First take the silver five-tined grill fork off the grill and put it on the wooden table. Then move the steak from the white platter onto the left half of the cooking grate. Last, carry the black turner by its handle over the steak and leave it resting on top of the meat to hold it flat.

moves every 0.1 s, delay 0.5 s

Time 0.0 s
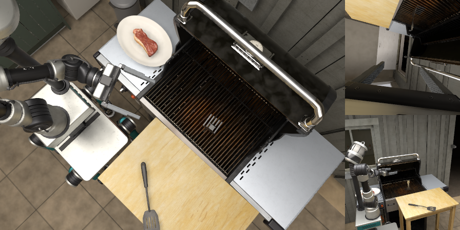C579 R480709308592516464537496593128e348654296

hold
R501501498501501500500
R503506490504503502500
R506515476509507505500
R509524459515511508500e505499506
R512532443523516509500e507499509
R512535432529519509500e510498511
R512535425535522506500e513498510
R511529423537523502500e514498508
R510520425537522497500e514499506
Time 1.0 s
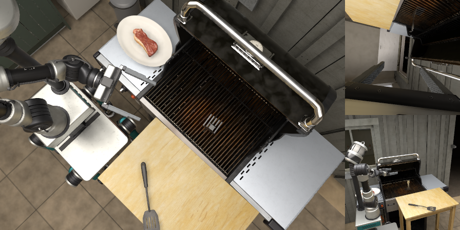C579 R481712304590521461541492591128e349654296

R510510430534520493500e513499504
R508502438529518491500e511499502
R506497450522514491500e510499501
R504496466514510493500
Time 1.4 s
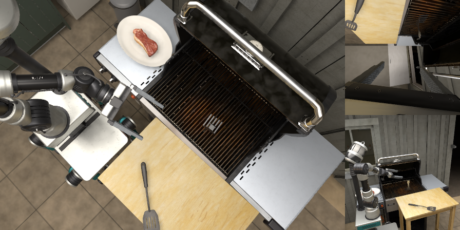C579 R485723283578542454560470574128e353653300

hold
R501498492503502498500
hold
hold
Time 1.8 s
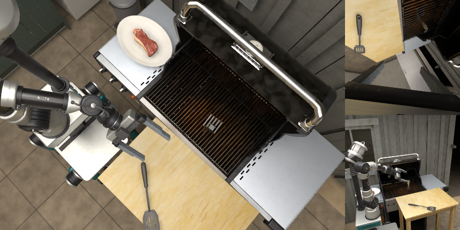C579 R487726261571554455570444544128e357653301

hold
hold
R500500500
R502500499500501500500
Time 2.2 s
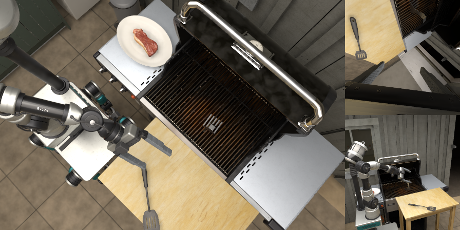C579 R488725255571555456570437534128e358653301

R507501498501502500500
R513502498502504501500
R519504497504506502500
R525506498505508502500
R530511498507509503500
R535517501510510503500
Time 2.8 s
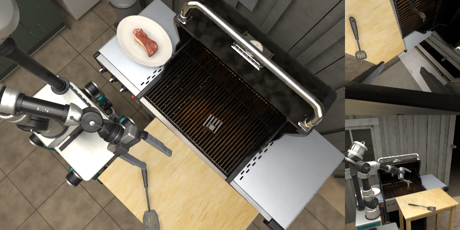C579 R489725255571555455570437533128e358653300

R539523503513511504500e554509489
R541531507516512505500e558513484
R542538511519513506500e561517478
R541545516523513507500e562521474
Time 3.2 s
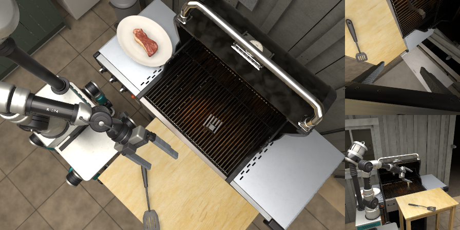C579 R496727254566559453574437525128e368653299

R540549522526512508500e562526471
R538552527529511509500e559531468
R536552531532511509500e556535465
R533549535534510509500e552539462
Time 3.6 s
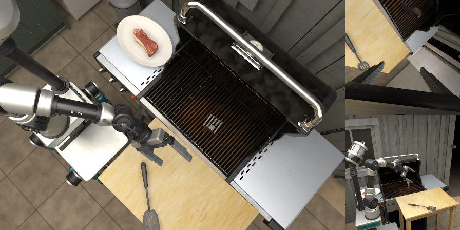C579 R508736255556569455579439505128e386656295

R530543536536510508500e546541460
R527535536537508507500
R525526533536507506500
R523518529535506504500
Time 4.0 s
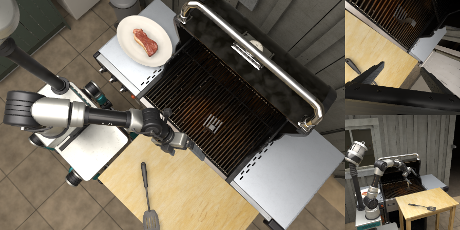C579 R521751263544585472583450477128e405665286

R520510525533506503500
R517504519530505502500
R515499514526504501500
R512497509521503500500
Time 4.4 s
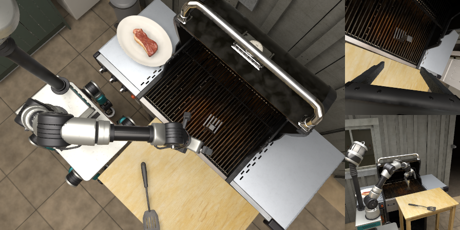C579 R530764274534594503583471453128e419678274

R509497506515502500500
R506497503510502499500
hold
hold
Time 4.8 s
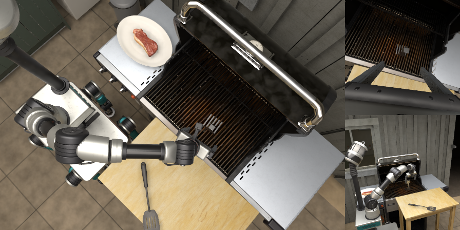C579 R535766281532589532581492441128e426690264

hold
R501502501500500500496
R505506506
R510512512500499500494
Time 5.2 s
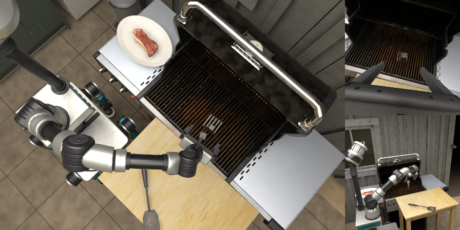C579 R538765282533584543579500439128e427695261

R517520521
R522526527500500500494
R524532530
R524535530500500500500
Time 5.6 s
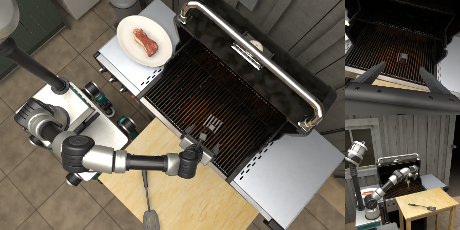C579 R538766283534584543579500439124e427695260

R521534526
R518532522
R513526516
R509520512
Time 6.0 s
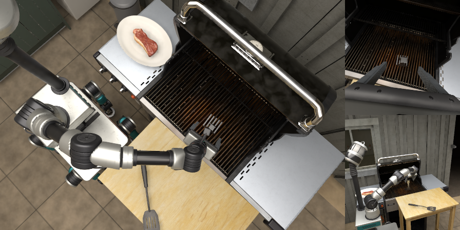C579 R544773290533584544579500439112e433701264

R506512507
hold
hold
hold
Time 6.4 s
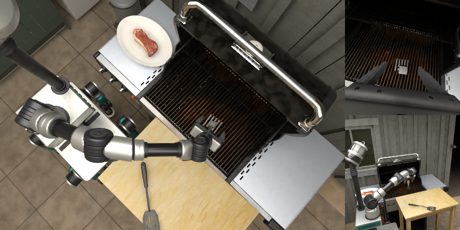C579 R550783298533584544580500440112e440710269

hold
R500500500500500500460
R500500500500500500460
R500500500500500500460
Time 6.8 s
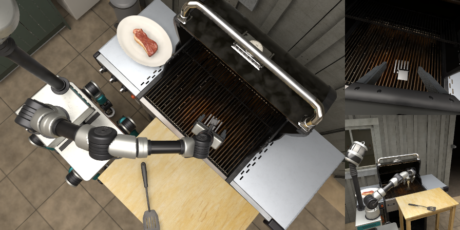C579 R552786299533584544580500439112e441712270

R500500500500500500460
R500500500500500500460
R499500500500500500461
hold
hold
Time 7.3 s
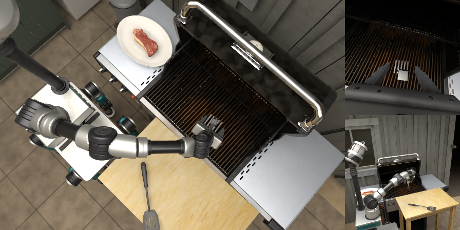C579 R552786299533584544580500439068e441712270

R500500500
hold
hold
R500488498
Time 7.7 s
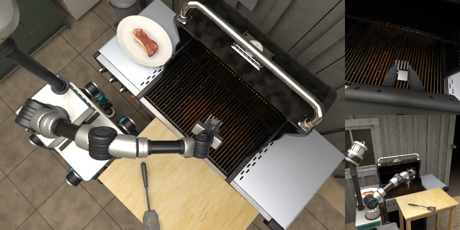C579 R552786299533584544580500439036e441712270

R499476495500501500500
R498460484500503500500
R496453471500507500500
R494458457500513500500
R493467447500519500500
R492480442500523500500
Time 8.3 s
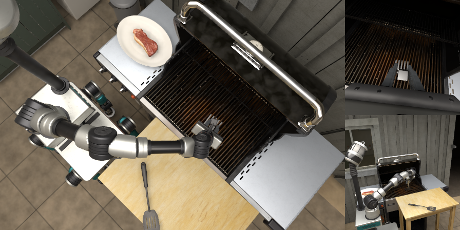C579 R551785299533584544580500439036e441711270

R492489439500525500500
R491495438500525500500
R491498438500525500500
R491499439500525500500
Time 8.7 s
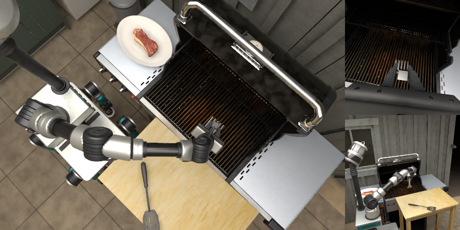C579 R550772290537584541574500433036e436703267

R491499439500526500500
R491499438500526500500
R491499438500526500500
R491499438499526500500
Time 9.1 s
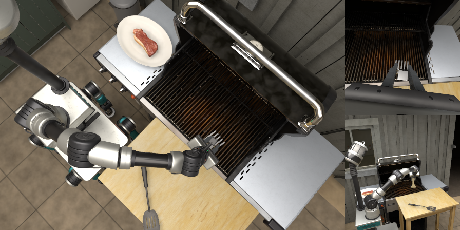C579 R548768271546584530554500416036e428695262

R490499438499526500500
R489499438499526500500
R489499438500525500500
R489503436500523500500
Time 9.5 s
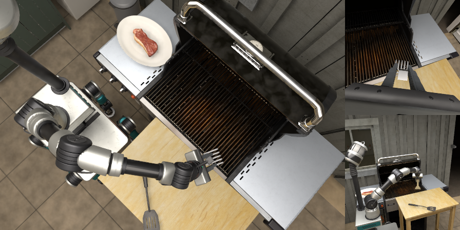C579 R545768252553583516528500404036e423690260

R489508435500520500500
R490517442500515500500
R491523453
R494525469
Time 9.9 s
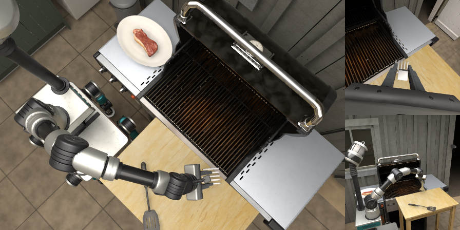C579 R542768232555584500500500400036e422688261

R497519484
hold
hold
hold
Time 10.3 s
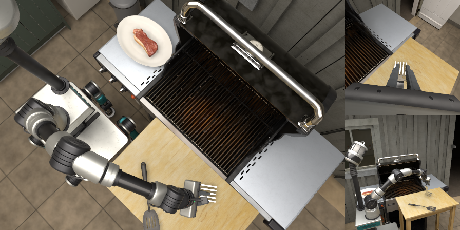C579 R539771213554584489480501402000e423693257

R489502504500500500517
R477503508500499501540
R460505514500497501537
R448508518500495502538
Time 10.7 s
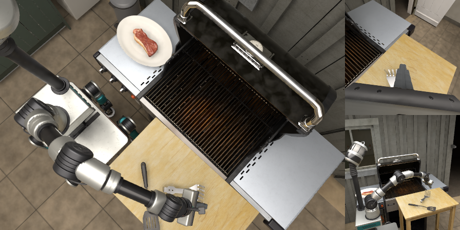C579 R538776208554584488478501403000e423695255

R438511521500493503500
R434511523501493504500
R433512524501492504500
R435514523501493504500
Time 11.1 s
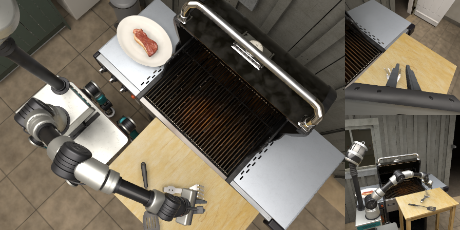C579 R534777209553584488478500402044e419690255

R442516520501494503500
R452517517
R466517512500497502500
R478517508
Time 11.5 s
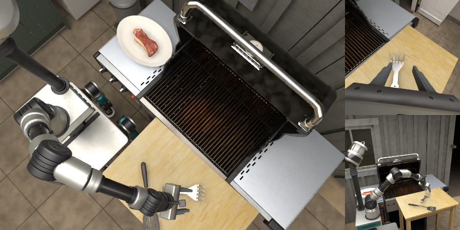C579 R515780215552585492484500401072e406678255

R489512504500499501500
hold
hold
hold
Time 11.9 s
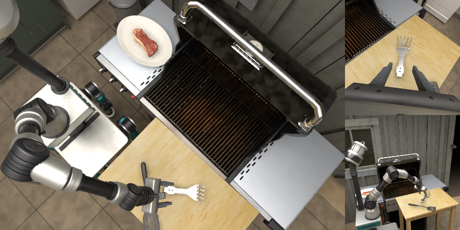C579 R497785221550586495490500400072e396673255

hold
R505508500
R510516500
R515526499
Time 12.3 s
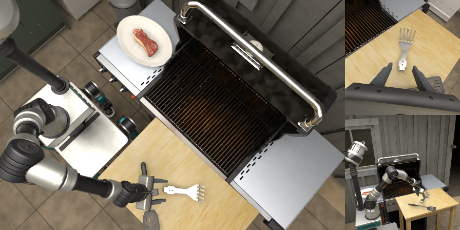C579 R493789222550587495491500400072e395673254

R518532498500501500500
R517534498
R515533499
R512527499
R508521499
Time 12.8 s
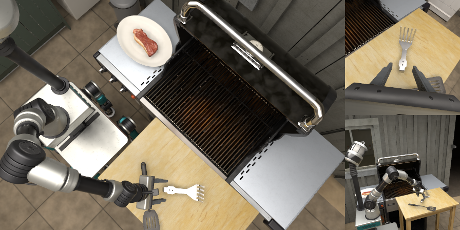C579 R495791223549587496491500400072e398675253

R505513499
R502507500
hold
R500501500500500500460
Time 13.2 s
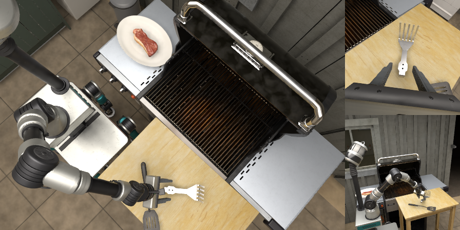C579 R500802222549587496491500400072e405682249

R500501500500500500460
R500500500500500500460
R500500500500500500462
hold
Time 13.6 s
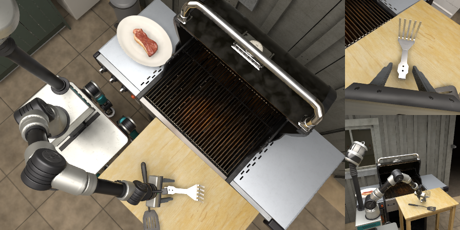C579 R502806222549587495491500400072e407684248

hold
R503489500
R508479499500501500500
R521468495500505499500
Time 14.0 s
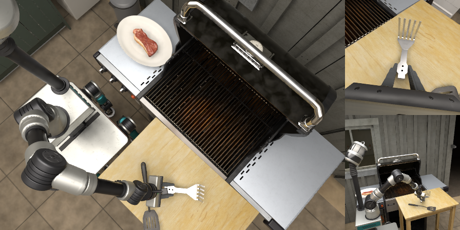C579 R502806222549587495491500400036e407684248

R534466492501510499500
R545473489501516498500
R552483488502520498500
R554494488501523497500
R553503488501522497500
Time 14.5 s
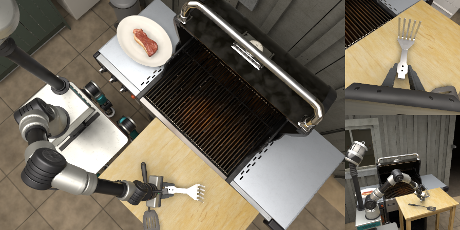C579 R503803222549587495490500401036e407683251

R546514490500517497500
R536523492500511498500
R524526495
R514523497
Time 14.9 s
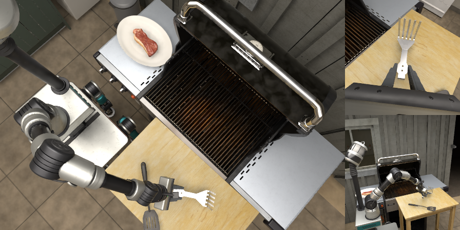C579 R516795218548587488473502404036e418685259

R506515499
hold
hold
R500501500
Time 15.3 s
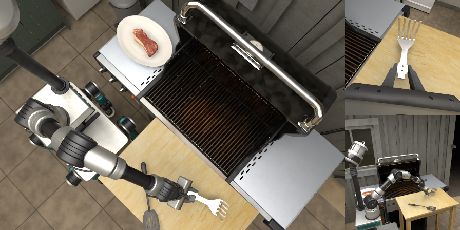C579 R530799215547586481456504410036e430696264

hold
hold
hold
R500502500
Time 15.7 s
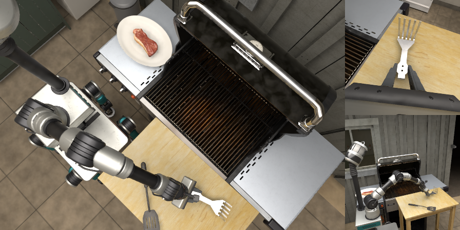C579 R533804215547586480455504411036e432699264

R500504500
R500506500
R500507500
R500507500
R500508500
R500500500
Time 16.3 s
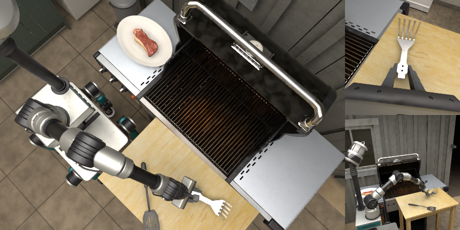C579 R533805215547586480455504411036e432699264

hold
hold
hold
hold
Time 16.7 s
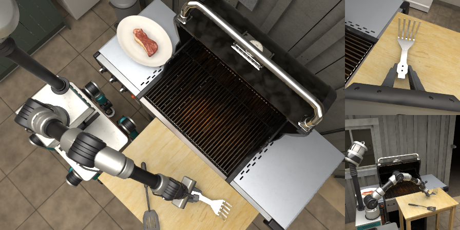C579 R533806215547586480455503411036e432700264

hold
R500500500500500500536
hold
hold
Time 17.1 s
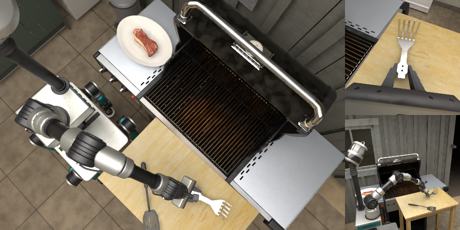C579 R533806215548585480455503411036e432700264

hold
hold
hold
hold
hold
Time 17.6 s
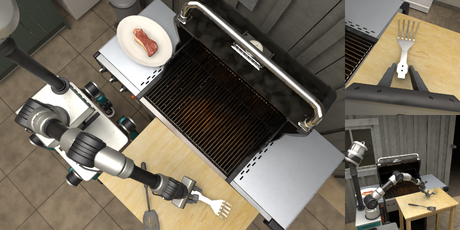C579 R533806215548585480455503411069e432699264

R489497505
R477492511
R461486521
R453482531
R454480545
R462479557
R474480567
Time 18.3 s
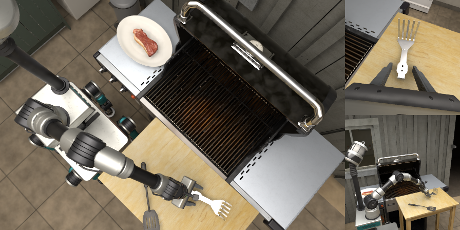C579 R532806215548585480455503411072e431697264

R486482572501501501500
R493483574
R497484575500502502500
R498483576500502502500
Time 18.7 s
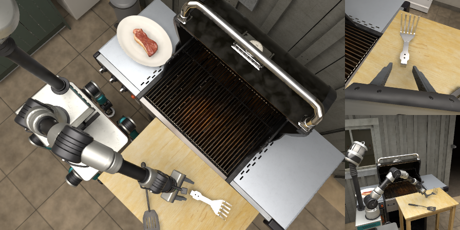C579 R518800225548585479456504410072e422682272

R499483576500503501503
R499483576500503501500
R499483575500503501505
R498484576
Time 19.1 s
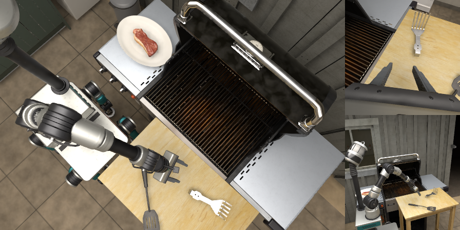C579 R513794248548585480455504411072e419674289

R497485576500502501503
R494486576499502501500
R493486576499502501503
R491488576499502501500
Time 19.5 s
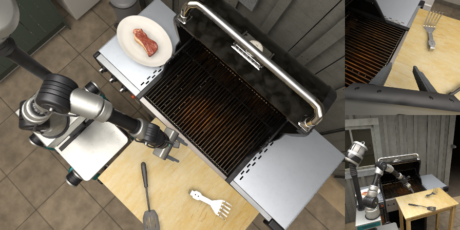C579 R513789271546586478452503412077e415671310

R489489576500503501503
R486490575
R484491575500503501503
R481493574
